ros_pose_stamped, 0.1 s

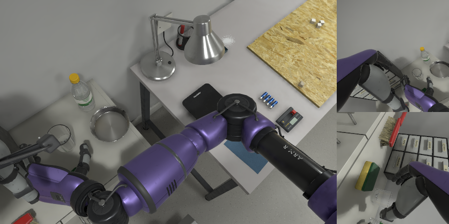R 801 33 900, 76 -38 -53, 45 89 0, 129, tips 26 5 218, 37 160 220, 7 160 219, -22 161 213, -48 163 188. L 736 97 1195, 0 0 -100, -100 0 0, 168, tips 26 19 216, 37 -182 218, 7 -183 219, -22 -184 212, -49 -181 180. Camera 424 -39 1750, 28 -33 -90, -66 -75 7
right_pose: {position: {x: 0.8009, y: 0.0330, z: 0.9004}, orientation: {x: 0.203, y: 0.850, z: -0.113, w: 0.472}}
right_gripper: {position: 0.1289}
right_thumb: {thumb_x: 0.0263, thumb_y: 0.0046, thumb_z: 0.2179}
right_index: {index_x: 0.0366, index_y: 0.1597, index_z: 0.2196}
right_middle: {middle_x: 0.0070, middle_y: 0.1598, middle_z: 0.2192}
right_ring: {ring_x: -0.0218, ring_y: 0.1605, ring_z: 0.2128}
right_little: {little_x: -0.0480, little_y: 0.1632, little_z: 0.1885}
left_pose: {position: {x: 0.7362, y: 0.0966, z: 1.1945}, orientation: {x: -0.707, y: 0.707, z: 0.000, w: 0.000}}
left_gripper: {position: 0.1680}
left_thumb: {thumb_x: 0.0263, thumb_y: 0.0186, thumb_z: 0.2162}
left_index: {index_x: 0.0368, index_y: -0.1824, index_z: 0.2183}
left_middle: {middle_x: 0.0070, middle_y: -0.1830, middle_z: 0.2192}
left_ring: {ring_x: -0.0223, ring_y: -0.1844, ring_z: 0.2123}
left_little: {little_x: -0.0491, little_y: -0.1808, little_z: 0.1800}

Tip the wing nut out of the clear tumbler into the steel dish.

right_pose: {position: {x: 0.8190, y: 0.0250, z: 0.8853}, orientation: {x: 0.203, y: 0.850, z: -0.113, w: 0.473}}
right_gripper: {position: 0.1119}
right_thumb: {thumb_x: 0.0263, thumb_y: 0.0156, thumb_z: 0.2179}
right_index: {index_x: 0.0366, index_y: 0.1487, index_z: 0.2196}
right_middle: {middle_x: 0.0070, middle_y: 0.1478, middle_z: 0.2192}
right_ring: {ring_x: -0.0218, ring_y: 0.1485, ring_z: 0.2128}
right_little: {little_x: -0.0480, little_y: 0.1442, little_z: 0.1915}
left_thumb: {thumb_x: 0.0263, thumb_y: 0.0185, thumb_z: 0.2162}
left_ring: {ring_x: -0.0224, ring_y: -0.1841, ring_z: 0.2124}
